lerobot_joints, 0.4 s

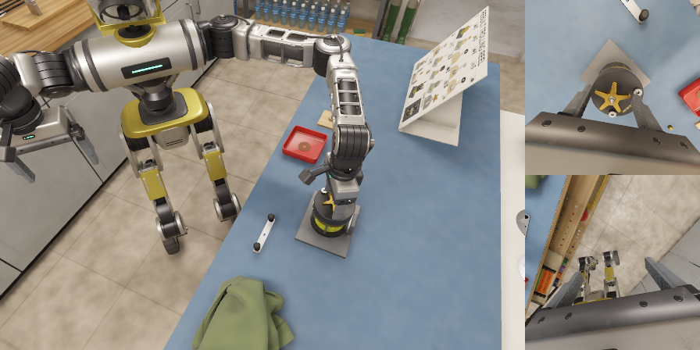R joints 138 53 -109 115 -56 97 -121, 344 -211 309, 0 0 -100, 0 -100 0, 110. L joints 93 49 -93 75 92 -90 -80, 529 326 136, 0 0 -100, -96 28 0, 70. Torso joints 378. Base. Camera 862 25 793, -57 21 -79, 36 93 -2
{"right_j1.pos": 138.3, "right_j2.pos": 52.8, "right_j3.pos": -109.3, "right_j4.pos": 115.2, "right_j5.pos": -56.1, "right_j6.pos": 96.7, "right_j7.pos": -120.6, "right_grip.pos": 100, "left_j1.pos": 93.4, "left_j2.pos": 48.9, "left_j3.pos": -93.1, "left_j4.pos": 74.6, "left_j5.pos": 92.4, "left_j6.pos": -90.0, "left_j7.pos": -80.4, "left_grip.pos": 63, "t1.pos": 378.0, "forward.pos": 0.0, "left.pos": 0.0, "turn_left.pos": 0.0}

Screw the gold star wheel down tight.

{"right_j1.pos": 138.3, "right_j2.pos": 52.8, "right_j3.pos": -109.3, "right_j4.pos": 115.1, "right_j5.pos": -56.1, "right_j6.pos": 96.8, "right_j7.pos": -120.6, "right_grip.pos": 100, "left_j1.pos": 93.8, "left_j2.pos": 48.1, "left_j3.pos": -93.8, "left_j4.pos": 73.4, "left_j5.pos": 92.7, "left_j6.pos": -89.6, "left_j7.pos": -29.7, "left_grip.pos": 63, "t1.pos": 377.7, "forward.pos": 0.1, "left.pos": -0.1, "turn_left.pos": 0.0}
